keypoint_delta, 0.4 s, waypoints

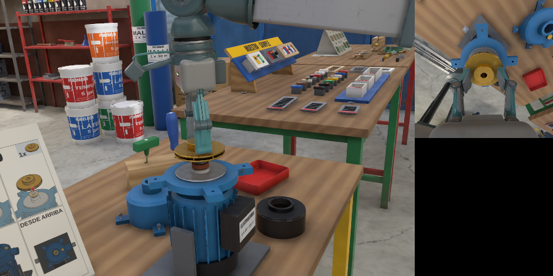R -24 202 609, 0 100 0, -24 0 97, 54. Base. Camera 451, -2 31 95, 100 5 0

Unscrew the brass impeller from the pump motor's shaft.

R501500500477500537519500463 B500500500
